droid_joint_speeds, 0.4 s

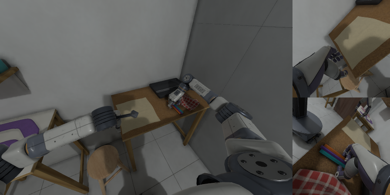R joints 50 56 -40 62 101 -98 -95, 529 -438 -4, 0 0 -100, -8 100 0, 21, tips 16 22 107, 17 71 107, 6 44 74, -10 40 66, -22 39 59. L joints 71 20 -79 117 39 -96 78, 478 -24 62, 0 -1 -100, -99 17 0, 44, tips 15 -17 124, 21 -77 125, 4 -76 125, -12 -77 122, -28 -79 109. Torso joints 518. Camera 128 -34 520, 71 -31 -63, -40 -92 0

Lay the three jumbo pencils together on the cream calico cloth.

[0.00, 0.00, 0.00, 0.01, 0.00, 0.00, 0.00, 0.95, 0.002, 0.005, -0.002, 0.003, -0.008, -0.003, 0.000, 0.001, -0.007, 0.000, -0.001, -0.007, 0.002, 0.000, -0.005, 0.00, 0.00, 0.00, 0.00, 0.00, 0.00, 0.00, 0.54, 0.000, 0.000, 0.000, 0.000, 0.000, 0.000, 0.000, 0.000, 0.000, 0.000, 0.000, 0.000, 0.000, 0.000, 0.000, 0.000]
